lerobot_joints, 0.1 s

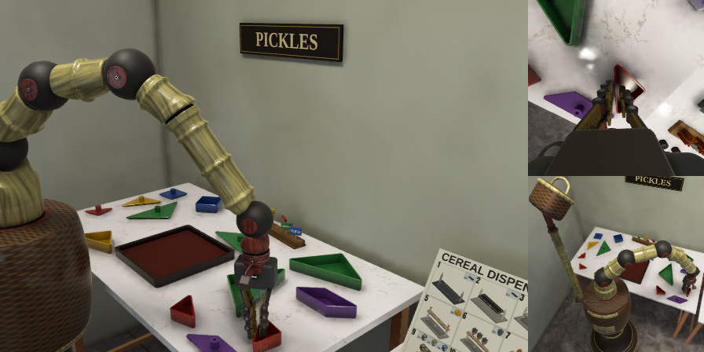R joints 73 46 25 72 1 36 -95, 225 -642 41, 0 0 -100, 36 -93 0, 12. Torso joints 329. Base. Camera -626 -1242 757, 79 53 -31, 56 -83 -1
{"j1.pos": 73.2, "j2.pos": 45.8, "j3.pos": 25.3, "j4.pos": 72.3, "j5.pos": 0.5, "j6.pos": 36.2, "j7.pos": -94.7, "grip.pos": 9, "t1.pos": 329.5, "forward.pos": 0.0, "left.pos": 0.0, "turn_left.pos": 0.0}

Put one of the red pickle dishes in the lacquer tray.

{"j1.pos": 73.2, "j2.pos": 46.1, "j3.pos": 25.5, "j4.pos": 72.2, "j5.pos": 0.5, "j6.pos": 35.9, "j7.pos": -94.7, "grip.pos": 9, "t1.pos": 329.5, "forward.pos": 0.1, "left.pos": 0.0, "turn_left.pos": 0.0}
